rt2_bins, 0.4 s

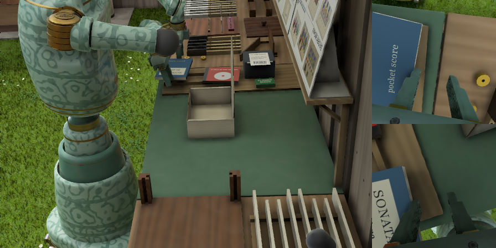R 344 61 865, 25 -3 -97, -11 -99 1, 39. L 373 292 867, 1 2 -100, 11 99 2, 39. Base. Camera 560 -1764 1759, -8 86 -51, 100 5 -7

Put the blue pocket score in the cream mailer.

0 128 127 156 128 128 128 163 128 128 157 128 128 128 163 128 128 128
